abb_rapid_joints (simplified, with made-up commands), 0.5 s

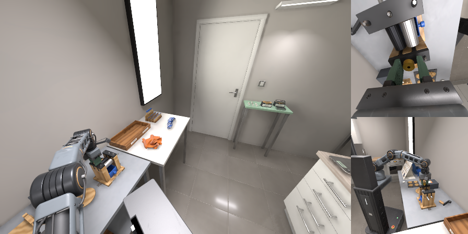R joints 101 55 51 0 75 -124, -60 -596 188, 0 1 -100, -38 93 1, 34. Torso joints 577. Base. Head -130 29. Camera -118 97 772, -56 -67 -49, -77 64 0
MoveAbsJ [101.3,54.7,51.2,-0.1,74.6,-123.5], v10, fine, tool0;
g_MoveTo 33.9;
Set_torso [577.3];
Set_base [0.0,0.0,0.0];
Set_head [-129.8,29.2];

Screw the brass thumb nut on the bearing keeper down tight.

MoveAbsJ [101.3,54.5,51.5,-0.1,74.4,-122.5], v10, fine, tool0;
g_MoveTo 18.2;
